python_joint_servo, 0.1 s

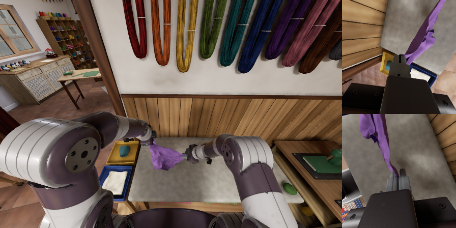R joints -1 -9 69 91 83 25 -154, 441 -80 1121, 37 43 -83, 93 -26 28, 6. L joints -12 9 -3 130 -6 17 -69, 456 122 1267, 46 -8 -89, -89 -9 -45, 2. Torso joints 899. Base. Camera 40 12 1788, 78 0 -63, 0 -100 1
right.servo_j([-0.018, -0.158, 1.208, 1.595, 1.442, 0.445, -2.689])
right.gripper.move(0.006)
left.servo_j([-0.208, 0.148, -0.056, 2.264, -0.096, 0.296, -1.206])
left.gripper.move(0.002)
torso.move(0.899)
base.move(0.000, 0.000, 0.000)

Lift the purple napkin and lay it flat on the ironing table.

right.servo_j([-0.041, -0.150, 1.078, 1.688, 1.304, 0.370, -2.592])
right.gripper.move(0.003)
left.servo_j([-0.161, 0.152, -0.047, 2.279, 0.087, 0.274, -1.433])
left.gripper.move(0.003)
